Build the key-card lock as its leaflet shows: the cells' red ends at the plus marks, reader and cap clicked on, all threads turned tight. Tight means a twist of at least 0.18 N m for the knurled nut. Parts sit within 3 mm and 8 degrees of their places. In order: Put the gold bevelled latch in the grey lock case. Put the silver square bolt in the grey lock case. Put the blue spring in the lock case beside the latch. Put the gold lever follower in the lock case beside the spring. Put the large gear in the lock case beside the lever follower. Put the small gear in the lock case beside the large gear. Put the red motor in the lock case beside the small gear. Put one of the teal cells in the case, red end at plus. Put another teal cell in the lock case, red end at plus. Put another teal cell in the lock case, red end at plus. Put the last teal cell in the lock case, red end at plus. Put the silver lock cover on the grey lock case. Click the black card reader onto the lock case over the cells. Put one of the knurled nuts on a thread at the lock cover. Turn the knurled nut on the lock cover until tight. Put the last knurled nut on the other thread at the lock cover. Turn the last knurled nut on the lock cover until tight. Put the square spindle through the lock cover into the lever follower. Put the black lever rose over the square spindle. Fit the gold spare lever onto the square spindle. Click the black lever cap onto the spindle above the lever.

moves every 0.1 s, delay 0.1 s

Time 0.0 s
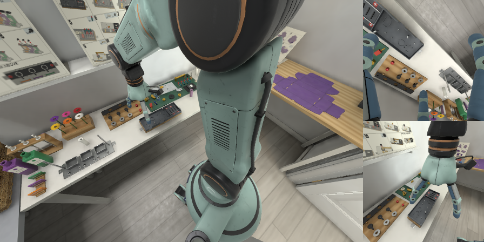C555 R457610345500600500435500424142t500418647i571541647m429541647e514508292 E451555

hold
B500499500
B501496498
B503492496
B504488495
B505485493
B507481491
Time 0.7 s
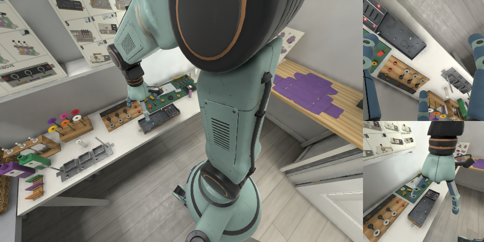C555 R457610345500600500435500424142t500418647i571541647m429541647e514508293 E451555

B508478490
B509474489
B509471487
B510469486
B511467485
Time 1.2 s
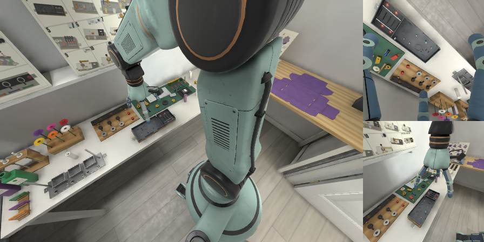C555 R457610345500600500435500424142t500418647i571541647m429541647e514508294 E451555

B512465484
B512464483
B512462483
B512461483
B513461482
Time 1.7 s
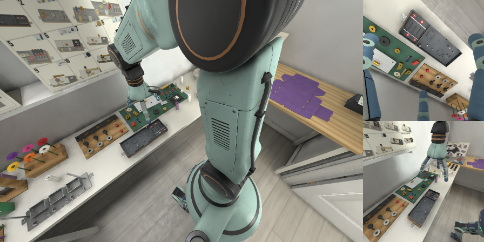C555 R457610345500600500435500424142t500418647i571541647m429541647e515508295 E451555

B513462482
B512462483
B512463484
B512464484
B511466484
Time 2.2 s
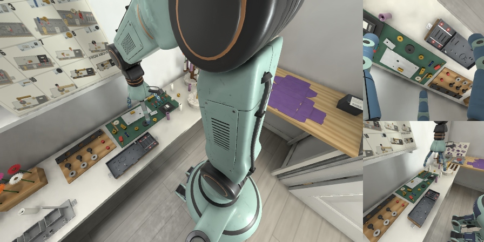C555 R457610345500600500435500424142t500418647i571541647m429541647e514508294 E451555

B510468485
B510471487
B509473488
B508476489
B507479490
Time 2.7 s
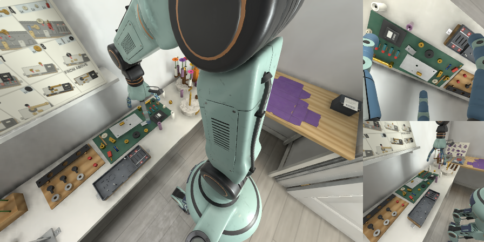C555 R457610345500600500435500424142t500418647i571541647m429541647e514508293 E451555

B506483492
B504487494
B503490496
B502494497
hold
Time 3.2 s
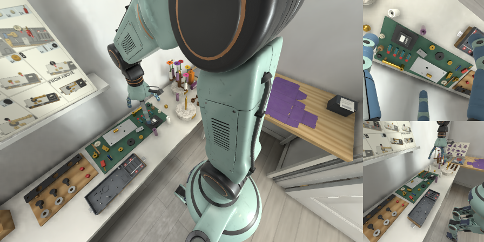C555 R457610345500600500435500424142t500418647i571541647m429541647e514508292 E451555

hold
hold
hold
hold
R500501500
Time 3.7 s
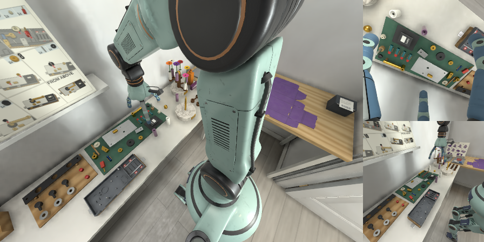C555 R457610345500600500435500424142t500418647i571541647m429541647e514508292 E451555

R500505499e500505500
R501512499e500512500
R501518499e500520500
R501521500500500500500e500523500
R500525500e499524501
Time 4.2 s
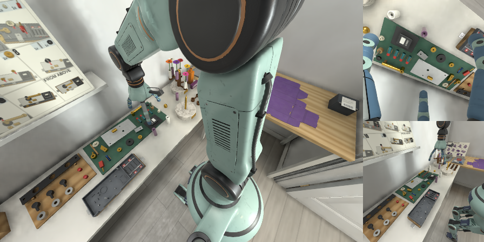C555 R458611345500600500435500424142t500418647i571541647m429541647e514510292 E451555

R499522501e500522500
R499520501e500521499
R500519500e501521499
R500521500e500521500
R500521500e500520500
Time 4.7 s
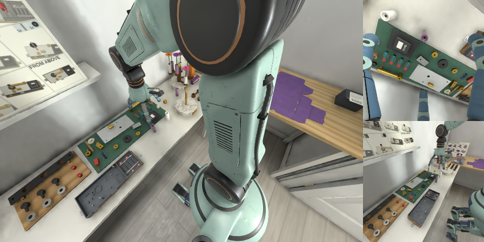C555 R458611345500600499435500424142t500418647i571541647m429541647e514511292 E451555

R500520501e500519500
R499519501e500519500
R499519500e500520500
R500520500e500520500
R500519500e500519499
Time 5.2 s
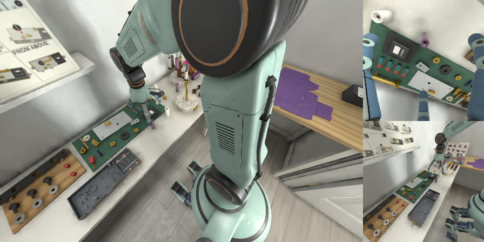C555 R458612344500600500435500424142t500418647i571541647m429541647e515511291 E451555

R500516500e501519498
R500509500e502514498
hold
hold
hold
